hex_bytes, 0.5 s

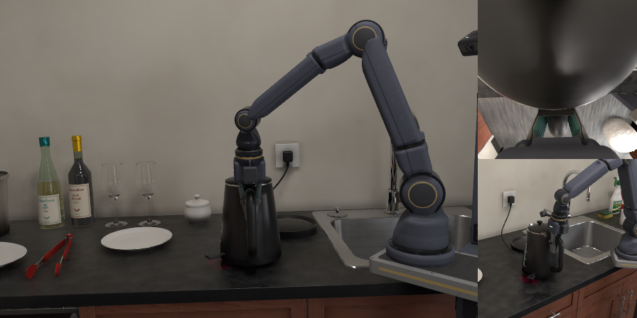R 19 294 1057, 0 99 11, 100 -1 2, 5. Camera 434, 0 15 99, 100 3 0

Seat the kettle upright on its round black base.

8B1849654800800800FFF
